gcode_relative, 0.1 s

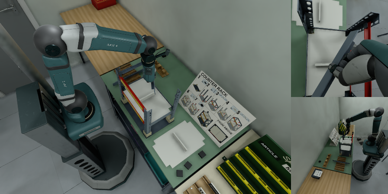R 471 -23 1206, 35 49 -80, -46 -65 -60, 0, tips 33 54 117, 20 48 122, 5 40 64. Base. Camera 164 -531 1908, 25 48 -84, 88 -47 0

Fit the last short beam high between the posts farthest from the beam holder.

G91 G1 X-1.4 Y-16.9 Z-3.4 A0.0 B-0.1 C-9.8 S0.0
